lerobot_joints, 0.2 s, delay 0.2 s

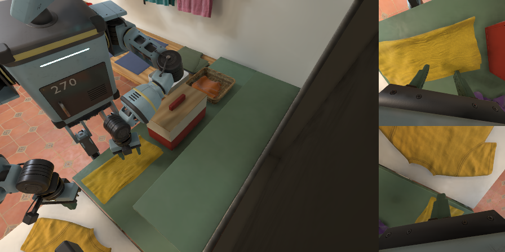R joints 101 52 -102 110 -102 76 -78, 450 -265 127, 7 -3 -100, -67 -74 -2, 0. L joints 99 11 -106 97 -96 76 64, 388 3 85, -5 4 -100, 39 92 2, 60. Torso joints 487. Base. Camera 872 -122 817, -44 45 -78, 70 71 1
{"right_j1.pos": 101.4, "right_j2.pos": 52.3, "right_j3.pos": -102.2, "right_j4.pos": 109.9, "right_j5.pos": -101.5, "right_j6.pos": 76.3, "right_j7.pos": -78.3, "right_grip.pos": 0, "left_j1.pos": 98.7, "left_j2.pos": 11.0, "left_j3.pos": -106.4, "left_j4.pos": 96.9, "left_j5.pos": -95.5, "left_j6.pos": 75.7, "left_j7.pos": 64.1, "left_grip.pos": 55, "t1.pos": 486.8, "forward.pos": 0.0, "left.pos": 0.0, "turn_left.pos": 0.0}

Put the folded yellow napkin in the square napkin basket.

{"right_j1.pos": 103.9, "right_j2.pos": 55.8, "right_j3.pos": -101.8, "right_j4.pos": 111.8, "right_j5.pos": -101.5, "right_j6.pos": 77.4, "right_j7.pos": -89.5, "right_grip.pos": 0, "left_j1.pos": 98.3, "left_j2.pos": 8.7, "left_j3.pos": -105.7, "left_j4.pos": 97.8, "left_j5.pos": -97.3, "left_j6.pos": 75.2, "left_j7.pos": 82.7, "left_grip.pos": 65, "t1.pos": 486.4, "forward.pos": 0.0, "left.pos": -0.1, "turn_left.pos": 0.0}
